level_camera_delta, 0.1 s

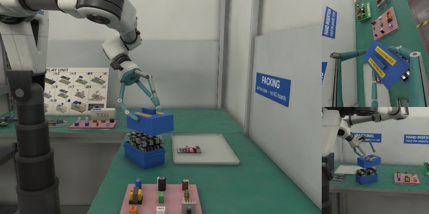R -30 186 847, 47 67 -57, -42 74 52, 83, tips 0 -40 199, 47 23 200, -47 22 200. Camera 1162, 0 20 98, 100 0 0

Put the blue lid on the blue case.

R478509510498508500485t500500500i485496499m514497499
